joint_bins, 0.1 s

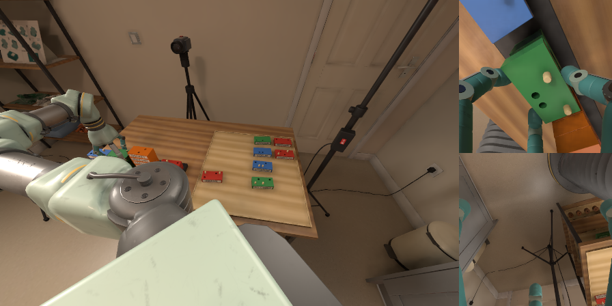R joints 105 56 -70 133 -111 136 122, 312 -247 295, 0 0 -100, 0 100 0, 142, tips 0 -82 147, 71 41 147, -71 41 147. L joints 85 137 -97 85 -115 96 -36, -62 724 102, 0 0 -100, 70 72 0, 58, tips 0 39 147, 30 -19 147, -31 -18 146. Torso joints 341. Base. Head 55 45. Camera 68 68 578, 40 58 -71, 82 -57 0

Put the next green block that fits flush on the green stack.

128 128 128 128 128 128 128 255 128 128 128 128 128 128 128 128 128 129 128 127 127 128 127 128 77 128 128 128 128 128 128 128 128 128 128 128 128 128 128 128
